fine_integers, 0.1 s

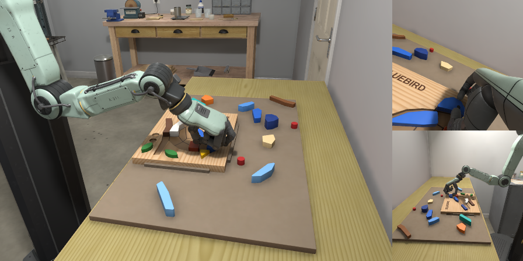R 500 348 48, -13 21 -97, 83 55 1, 12, tips 22 34 129, 23 76 131, 8 54 75, -14 52 67. Base. Camera 1062 -184 509, -68 57 -47, 66 75 -4
50032,34766,4779,-13816,-25771,-1847,1224,2248,3363,12923,2335,7623,13126,815,5372,7540,-1353,5167,6742,0,0,0

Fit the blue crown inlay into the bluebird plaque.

50037,34773,4617,-13824,-25778,-1858,0,2248,3462,12873,2385,7372,13026,813,5374,7530,-1352,5176,6745,9,0,-4
